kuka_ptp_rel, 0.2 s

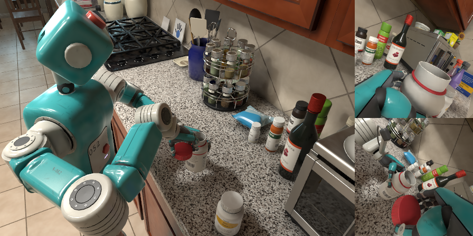R joints 100 27 -80 117 -101 69 -140, 294 45 208, 0 0 -100, 58 82 0, 44, tips 10 7 82, 14 60 84, 2 60 83, -9 57 80, -18 58 72. L joints -19 52 -3 135 5 -19 125, 319 133 139, 48 -86 -17, -88 -48 0, 56, tips 10 5 82, 14 -60 83, 3 -60 83, -8 -61 80, -18 -58 72. Torso joints 443. Camera 434 -414 674, -25 76 -61, 95 31 0

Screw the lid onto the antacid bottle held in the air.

R: PTP_REL {A1 0.04, A2 0.10, A3 0.06, A4 0.13, A5 0.07, A6 0.05, A7 0.03}
R: GRIP(28.6)
L: PTP_REL {A1 12.00, A2 5.90, A3 -14.40, A4 -1.31, A5 5.40, A6 4.76, A7 -2.41}
L: GRIP(40.3)
L: SET_thumb({thumb_x 0.7, thumb_y 1.2, thumb_z 0.4})
L: SET_ring({ring_x 0.4, ring_y -1.2, ring_z 0.2})
